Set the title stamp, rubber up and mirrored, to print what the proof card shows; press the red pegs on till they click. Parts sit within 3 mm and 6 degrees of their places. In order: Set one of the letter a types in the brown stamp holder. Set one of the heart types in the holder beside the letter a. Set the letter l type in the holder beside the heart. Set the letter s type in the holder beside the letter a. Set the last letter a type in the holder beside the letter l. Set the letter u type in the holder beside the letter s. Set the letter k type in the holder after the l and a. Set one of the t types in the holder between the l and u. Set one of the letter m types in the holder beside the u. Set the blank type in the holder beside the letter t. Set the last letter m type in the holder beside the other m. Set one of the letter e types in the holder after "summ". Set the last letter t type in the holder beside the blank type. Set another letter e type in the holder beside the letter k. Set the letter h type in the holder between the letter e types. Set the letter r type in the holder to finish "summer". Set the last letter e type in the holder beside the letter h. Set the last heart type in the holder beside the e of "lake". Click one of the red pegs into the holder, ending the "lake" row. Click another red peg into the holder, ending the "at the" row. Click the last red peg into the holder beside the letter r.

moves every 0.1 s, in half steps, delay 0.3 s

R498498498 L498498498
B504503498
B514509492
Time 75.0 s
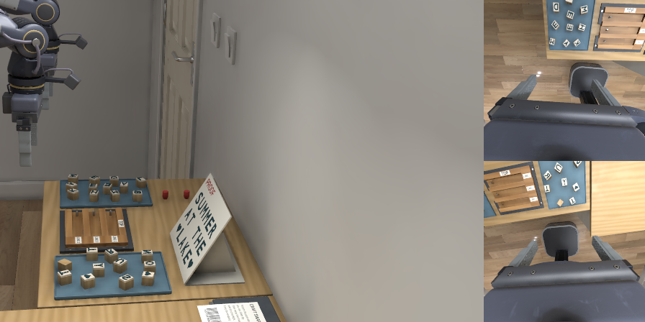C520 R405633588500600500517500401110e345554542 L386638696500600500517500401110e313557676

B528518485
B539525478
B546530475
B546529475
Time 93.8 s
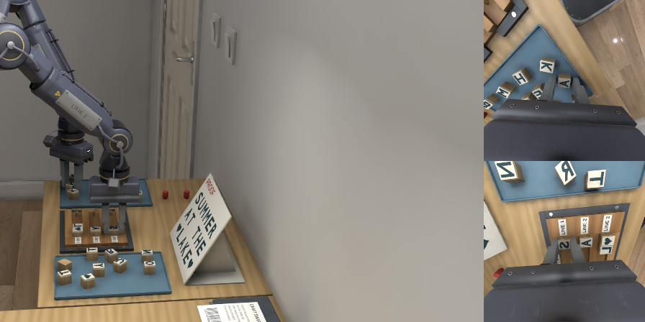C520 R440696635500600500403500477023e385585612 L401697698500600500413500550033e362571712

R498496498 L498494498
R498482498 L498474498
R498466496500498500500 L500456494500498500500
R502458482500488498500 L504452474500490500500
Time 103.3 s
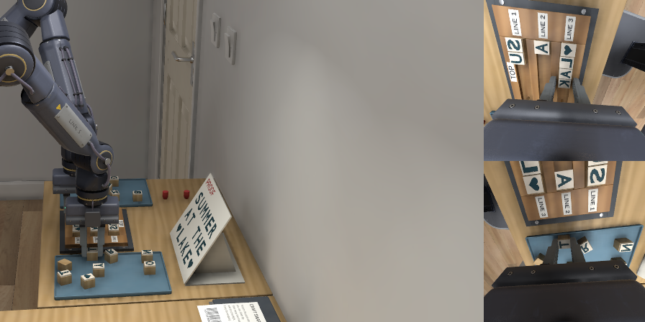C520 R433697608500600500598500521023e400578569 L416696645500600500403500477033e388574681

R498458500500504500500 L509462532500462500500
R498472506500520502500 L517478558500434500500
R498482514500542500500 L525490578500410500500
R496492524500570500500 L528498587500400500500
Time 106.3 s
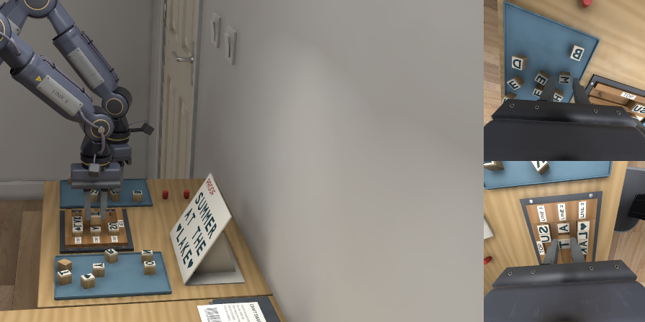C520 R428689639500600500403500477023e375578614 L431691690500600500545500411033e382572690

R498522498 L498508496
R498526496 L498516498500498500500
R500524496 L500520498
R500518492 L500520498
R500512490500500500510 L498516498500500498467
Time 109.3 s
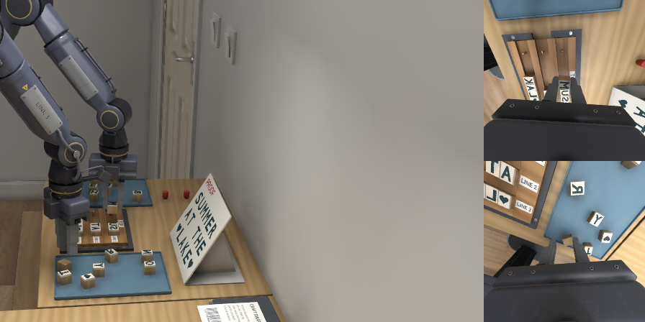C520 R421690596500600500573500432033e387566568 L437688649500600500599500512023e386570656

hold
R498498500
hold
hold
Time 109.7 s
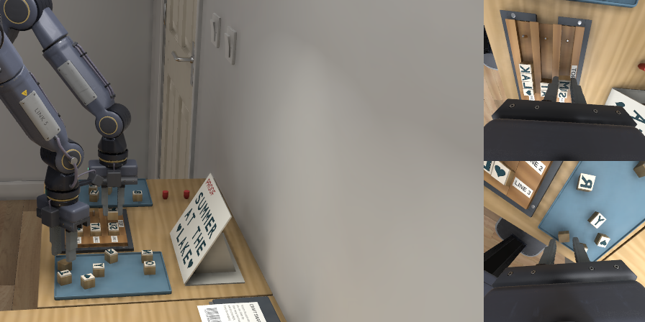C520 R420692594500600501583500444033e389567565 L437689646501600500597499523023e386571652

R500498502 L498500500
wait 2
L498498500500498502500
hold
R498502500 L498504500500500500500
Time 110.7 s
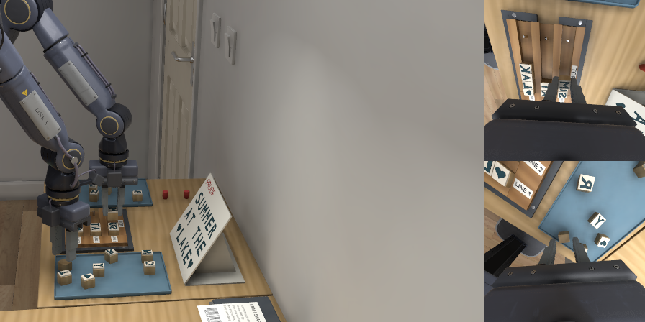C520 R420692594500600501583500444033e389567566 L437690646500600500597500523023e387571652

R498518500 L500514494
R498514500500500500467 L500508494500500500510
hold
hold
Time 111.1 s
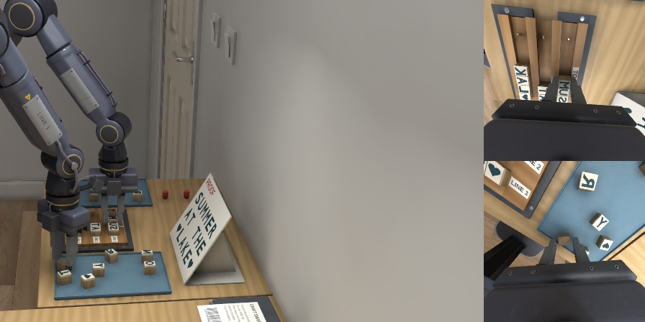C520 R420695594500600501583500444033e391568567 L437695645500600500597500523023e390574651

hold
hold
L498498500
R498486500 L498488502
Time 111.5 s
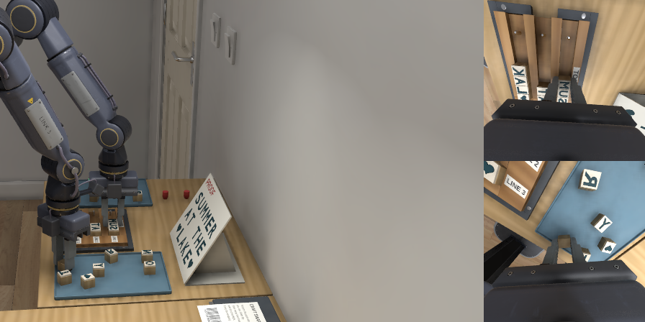C520 R420697594500600501583500444023e392570568 L437696645500600500597500523023e390575651

R498464500 L498472502
R500450508500510500500 L492460510
R502454522498528500500 L481460530500502500500
R505466542498556500500 L465470557500506500500
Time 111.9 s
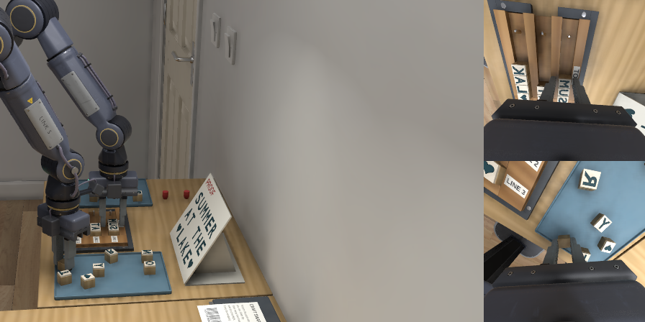C520 R420696594500600501583500444023e392569568 L437695644500600500597500523033e390574651

R507478564500584500500 L450484587500510500500
R509488576500600500500 L440496605500512500500
R508496582500606500500 L436500611500512500500
R510498582500608500500 L434500611500512500500
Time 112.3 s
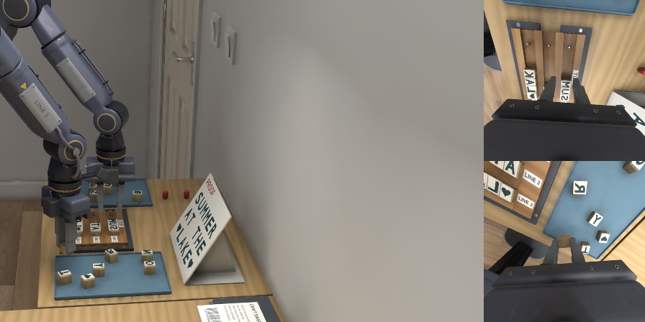C520 R421687598500600500569500428023e386565569 L434688650500600500598500521033e384568656

R511500578502608500500 L436498609500510500500
R509500578502608498500 L436498611500510500500
R508500580500608498500 L434498609500512500500e461492575
R508500580500606500500 L436502607502512500500e463498569
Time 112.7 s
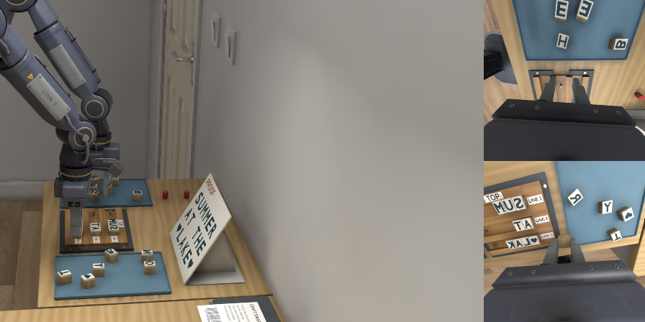C520 R423686614500600499502499400023e383566586 L421688672500600500599500513033e378564670

R511506578500608500500 L436510607502510502500
R509512570502598500500 L442516597502510502500
R507514552502574498500 L457516573500508500500
R503512532500548498500 L471512545
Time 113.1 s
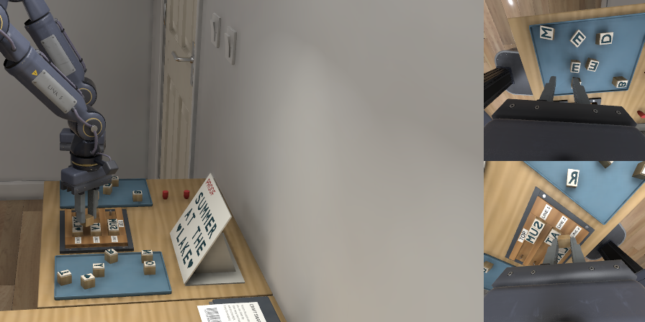C520 R425686631500600499432500427023e378572604 L408688695501600499600499505033e369561686

R500506512500522500500 L486506520502502500500
hold
hold
hold
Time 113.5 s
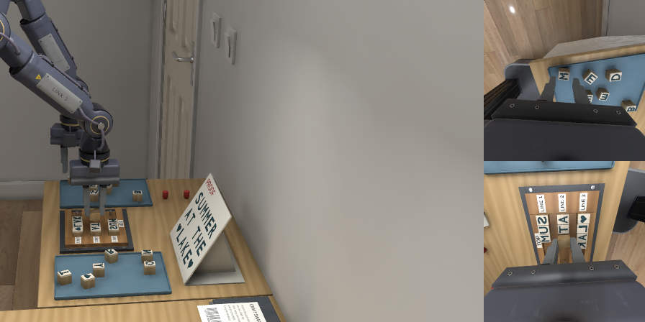C520 R427689643500600500403500474023e374579616 L399691712500600499600500499033e366563695

hold
R498510500 L500502498
R498522500 L502506498
R500528498 L502514498
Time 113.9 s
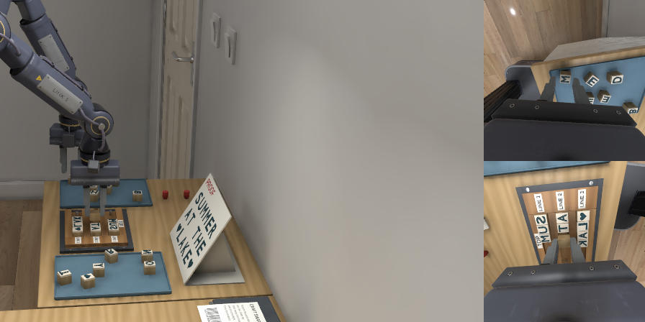C520 R427689643500600500403500477023e374579616 L398692712500600500600500499033e366563695

R500524494 L498520498
R500516492 L498520498
R500510492500500498510 L498516496500500500467
R498504494
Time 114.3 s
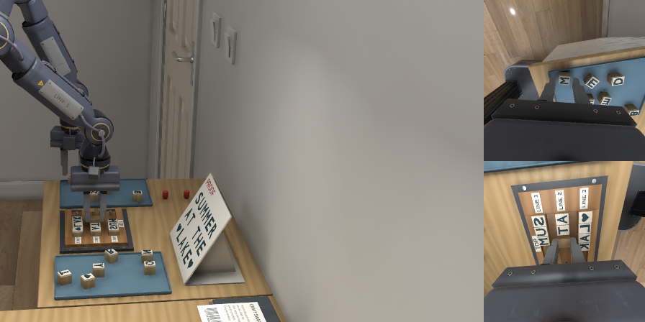C520 R427694644500600500403500477023e375582617 L399694712500600500600500499033e368565696

R498500496500500500500
hold
hold
hold
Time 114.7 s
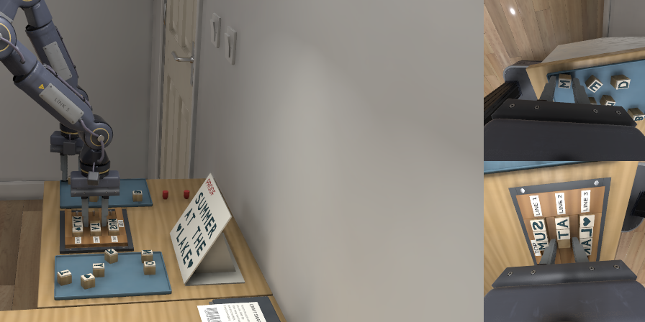C520 R427696642500600500403500477033e376583618 L399697712500600500600500499032e371567697

R498496498 L498496500
R498482498 L498476500
R498466496 L500454496500504500500
R496458482500498500500 L508450482500522500500
R497462464500494500500 L519458464500544500500
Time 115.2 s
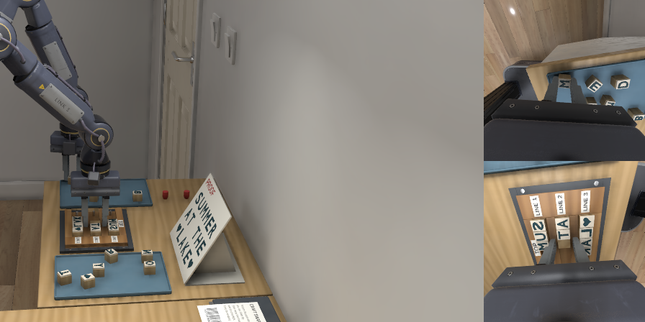C520 R427696642500600500403500477033e377583617 L399697712500600500600500499023e370567697

R497478442500490500500 L533472443500576500500
R495490422500486500500 L543482423500602500500
R494498412500484500500 L550492413500614500500
R494498412500484500500 L552496411500616500500
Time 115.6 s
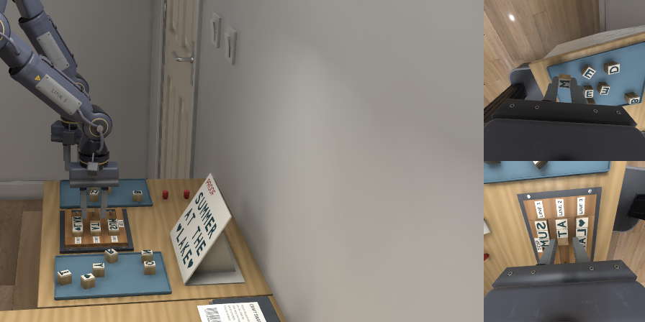C520 R427689639500600500403500475033e374577614 L401688709500600500599500484023e364562694

R492498414500486500500 L550498413498614500500
R492498412500486500500 L548498413498616500500
R492500414500484500500 L550498415500614498500
R494500414500484500500 L550500415500614498500
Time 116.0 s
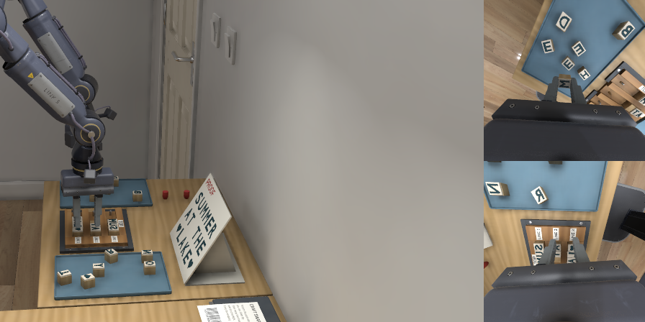C520 R426688623500600500406500465033e377571604 L411686693500600500559501420023e367562691

R494498414500484500500 L550500415500614500500
R494500412498484500500 L550500413500616500500
R494506412498486500500 L550502413500616500500
R494512416500486500500 L548508415498614500500
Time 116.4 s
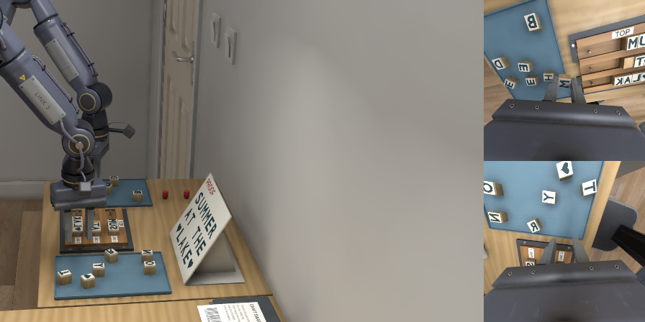C520 R425688605500600501411500455033e379566592 L421686675500600500481500402023e375566690

R493516432500488500500 L539514431498592500500
R495516452500492500500 L527516451500566498500
R496510474498496500500 L512510474500536498500
hold
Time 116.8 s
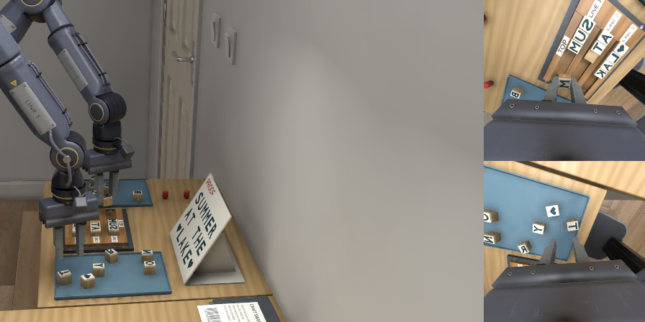C520 R424689587500600500416500445033e382564580 L432687657499600500415499448023e385573687

hold
R498500500500500500500
R498500500
L500500500
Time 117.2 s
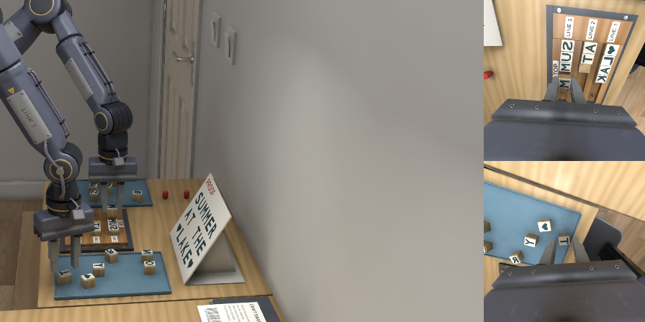C520 R424691580500600500419500442033e384565577 L436689651500600500403500477023e390577686

L498508500
L498520498
L498526496
L500522494
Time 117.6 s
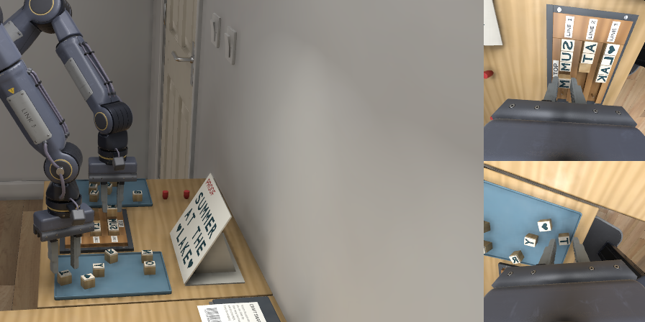C520 R424691581500600500419500442033e384565577 L436689651500600500403500477023e390577686

L500516494
L500510494500500500510
L500504494
hold
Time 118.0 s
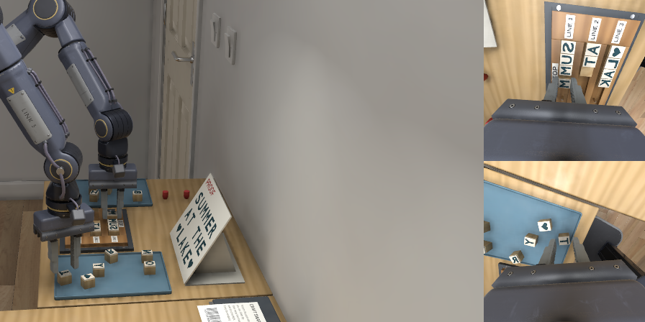C520 R424691581500600500419500442033e384565577 L436694650500600500403500477023e393580685

L498500498
hold
hold
L498496500
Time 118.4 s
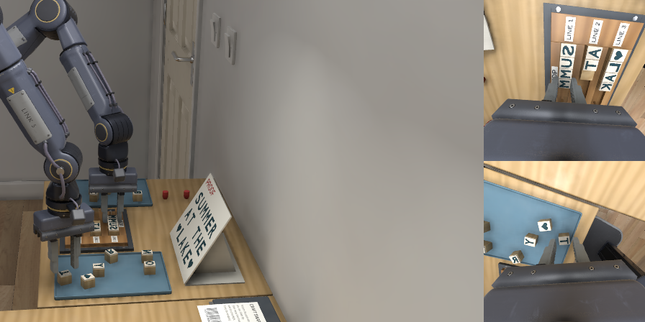C520 R424691581500600500419500442033e384565577 L436696649500600500403500477023e394581684

L498480500
L498464504500498500500e484486514
L490458522500482500500e472478521
L479464546500462500500
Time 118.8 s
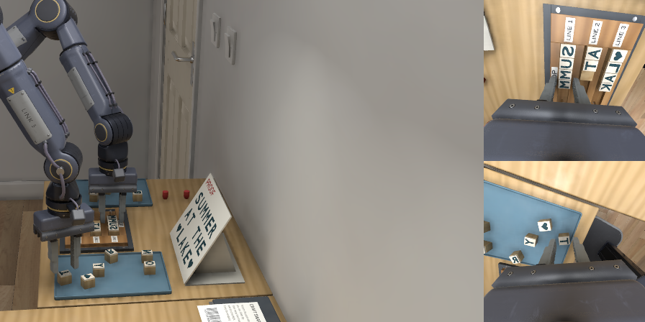C520 R424691581500600500419500442033e384565577 L436695649500600500403500477033e394581684

L464478579500436500500
L454490607500416500500
L450498617500406500500
L448500619500402500500
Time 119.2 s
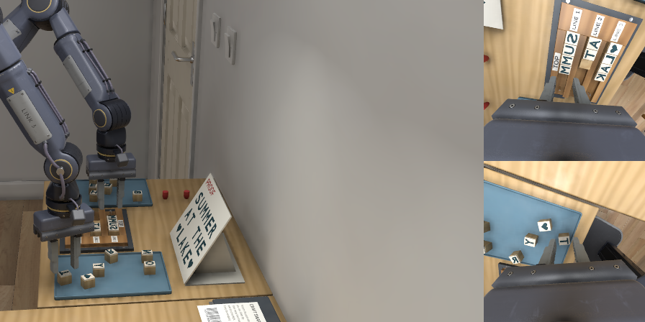C520 R424691581500600500419500442033e384565577 L434688656500600500409500459033e388576687

L448506617500404500500
L448512617500406500500
L460516591500426500500
L471516563502448502500
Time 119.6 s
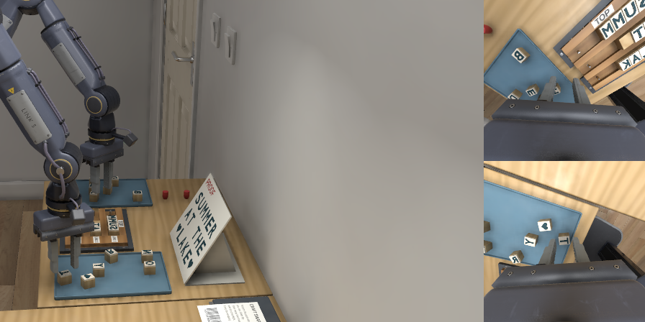C520 R424691581500600500419500442033e384565577 L423688680500600500455500411033e377569694

L483510534502470502500
L492504516500488500500
L496500506500496500500
L498498500
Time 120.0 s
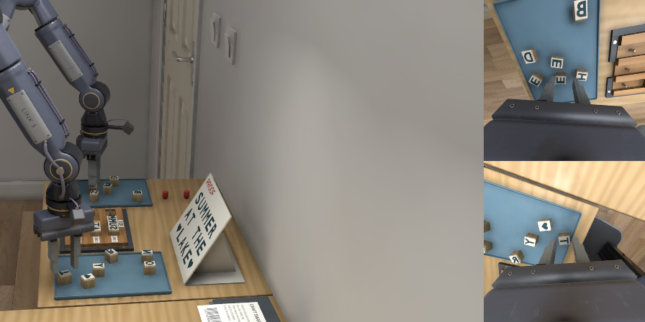C520 R424691581500600500419500442033e384565577 L416691697500600500501500400033e371568698

hold
hold
hold
hold
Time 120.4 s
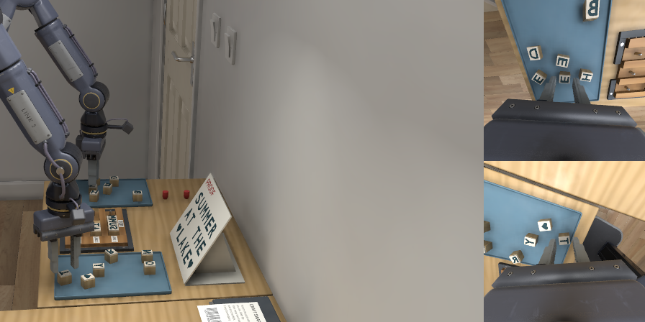C520 R424691581500600500419500442033e384565577 L416691698499600500505500400033e371568699

L498506500500498498500
L498516498500496498500
L498524498
L500526498500500500467
L498518500
hold
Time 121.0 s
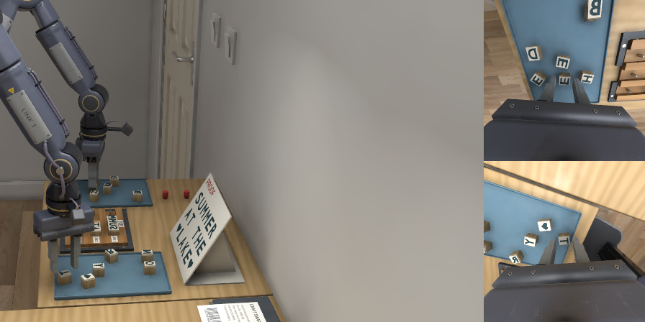C520 R424691581500600500419500442033e384565577 L416694698500600500506500400033e372569699

hold
hold
hold
L498494498
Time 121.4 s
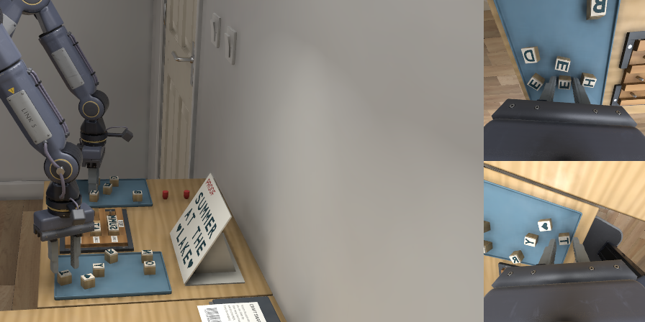C520 R424691581500600500419500442033e384565577 L416697698500600500506500400026e375571699

L498474498
L500454496500496500500
L506450484500482500500
L513460466500464500500
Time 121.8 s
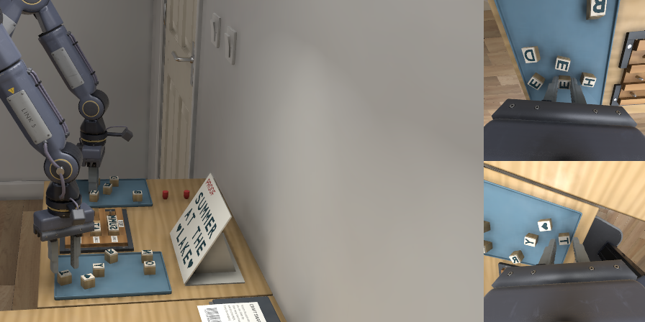C520 R424691581500600500419500442033e384565577 L416696698500600500506500400023e375571699

L523472442500436500500
L531484427500416500500
L536492419500406500500
L538496415500402500500
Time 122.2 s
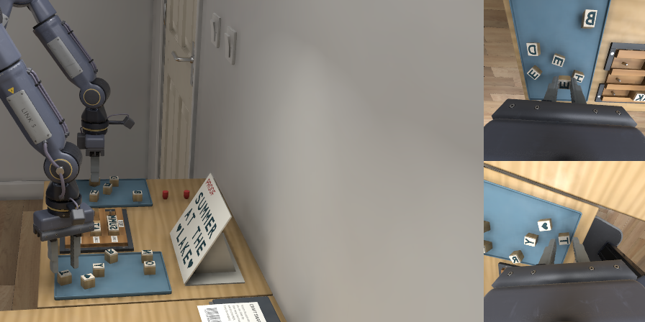C520 R424691581500600500419500442033e384565577 L418687694500600500524500403023e370566696

L536498417500402500500
L536500415500402500500
L534504417500404500500
L534508421500406500500
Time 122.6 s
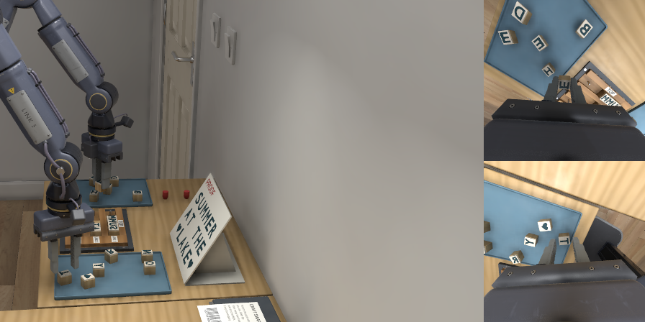C520 R424691581500600500419500442033e384565577 L425686677500600500580500440023e376565683

L527512437500424498500e525516438
L519514456500446498500
L508510476500470498500
L502504488498486500500
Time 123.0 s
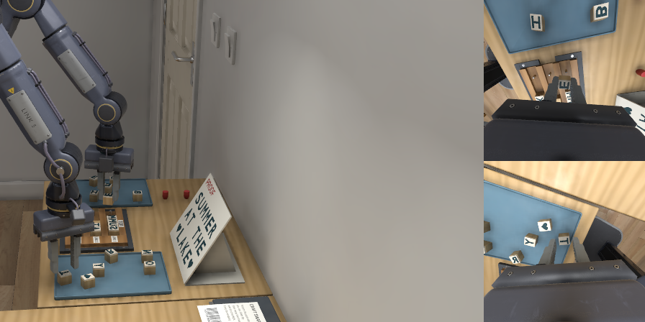C520 R424691581500600500419500442033e384565577 L433687660499600500600501503023e383567665

L500500496
L500498500500498500500
hold
L498498500
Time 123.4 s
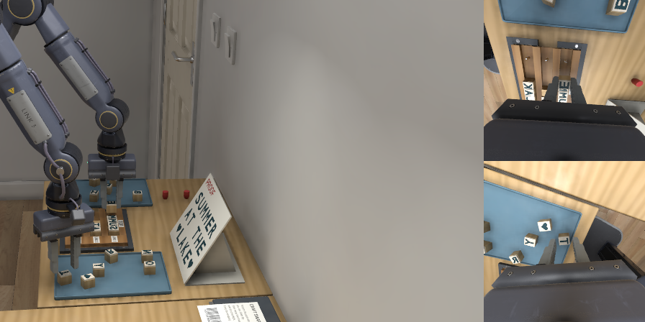C520 R424691581500600500419500442033e384565577 L435689655500600500597500523023e386569659

L498500500
R498502500 L498510500
R500508500500498500500 L498522498
R500516500 L498526496
R498520500 L500524494
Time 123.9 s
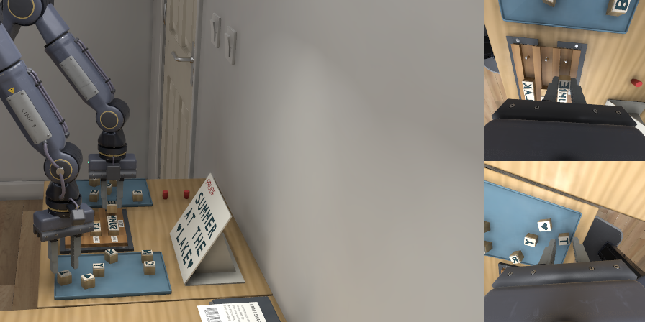C520 R424691581500600500419500442033e384565577 L435689656500600500597500523023e386569659

R498520500 L500516494
R498516500500500500467 L500510494500500500510
R498510500 L500504496
hold
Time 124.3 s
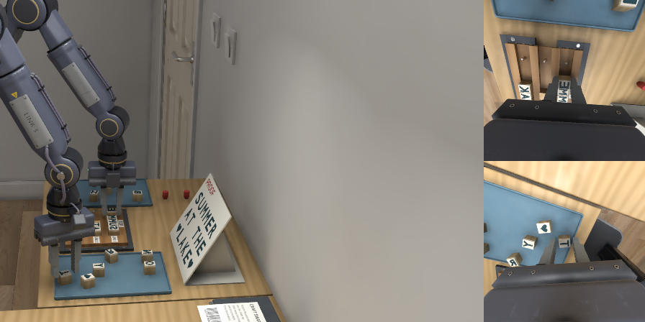C520 R424694581500600500419500441033e387567577 L435694655500600500597500523023e389572658

hold
hold
hold
R500494500 L498496500
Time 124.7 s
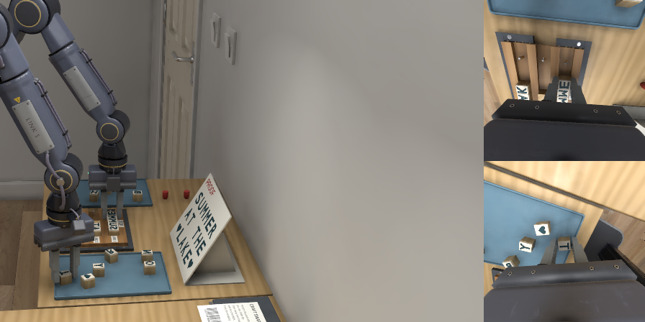C520 R424697581500600500419500441024e389568578 L435696654500600500597500523023e390573657

R500474500 L498482500
R498454504500496498500 L498466502500502500500
R498450518500480498500 L494458512500514500500
R499460536500458500500 L492462526500528500500
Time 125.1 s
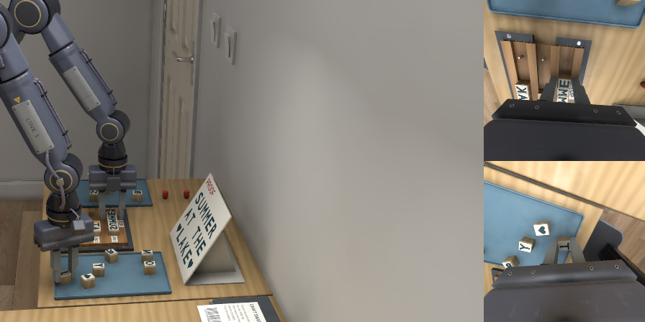C520 R424697581500600500419500441023e389568578 L435696654500600500597500523033e390573657

R501474562500430502500 L489478544500548500500
R502484582500406500500 L485492556500564500500
R502492594500392500500 L483498564500574500500
R500496596500390500500 L483498566500576500500
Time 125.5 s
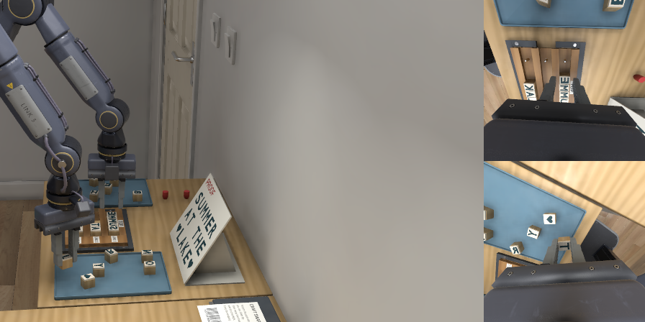C520 R424688584500600500429500430023e382563577 L434688656500600500599500514033e385569661

R500498592502392500500 L483498564500574500500
R502500594502390500500 L483498566500576500500
R502500592500390500500 L483498564500574500500
R500500592500392500500e526528526 L483500564500574500500
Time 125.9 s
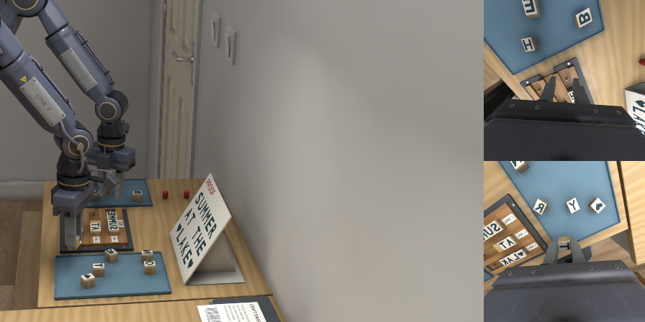C520 R425686602500600500492500400023e383565579 L432687669500600500594500465033e383567673

R500498592502392500500e526530526 L483500562500574500500
R500500592502392500500 L483500564500574500500
R502504590500392500500 L483506562502574500500
R502508590500392500500 L483512562502574500500
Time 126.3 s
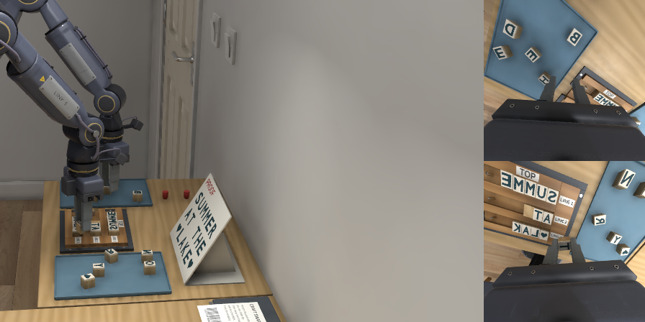C520 R425686622500600500566500425023e389570583 L428688682500600500562500422033e379568686

R503514574502410500500 L485516550500560500500
R501516552502436500500 L489516536500542500500
R498510526502466498500 L494510518500524500500
R498502508500488498500
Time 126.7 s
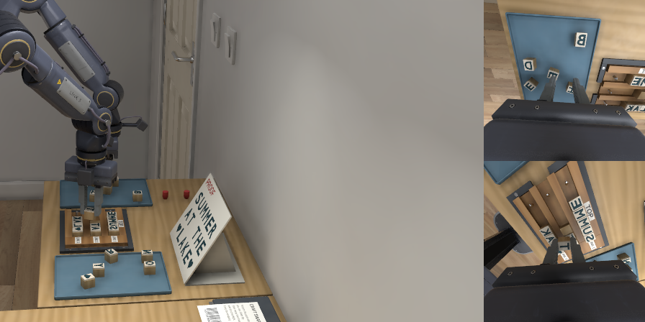C520 R426687641499600499600501494023e395578590 L425689696500600500514500401033e375570697

hold
hold
hold
hold
